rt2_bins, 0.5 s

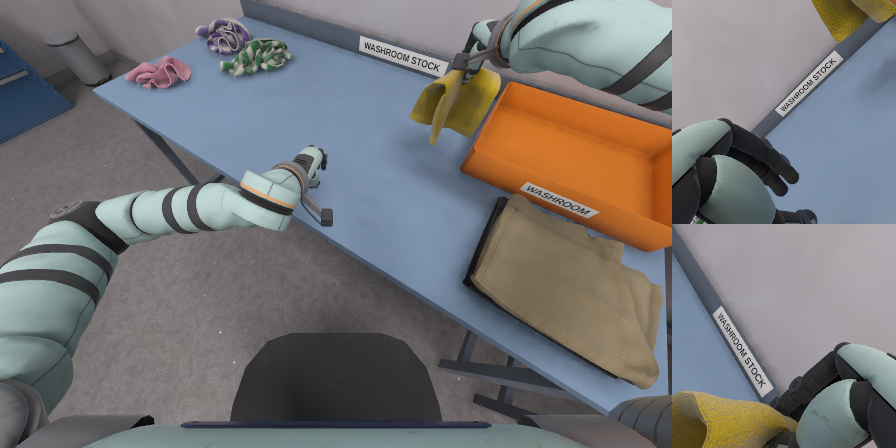R 646 -246 1036, 38 -4 -92, 92 -9 38, 2, tips 4 25 104, 18 37 104, 3 44 108. L 503 35 905, 40 -12 -91, -88 24 -42, 23, tips 13 -21 104, 18 -57 105, 3 -56 105. Base. Head 0 49. Camera 178 -2 1273, 48 0 -88, 0 -100 0

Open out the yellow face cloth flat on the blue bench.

0 128 128 128 128 128 128 255 128 128 128 128 128 128 128 128 128 128 128 128 128 128 128 183 128 128 128 128 128 128 128 128 128 111 49 144 128 128
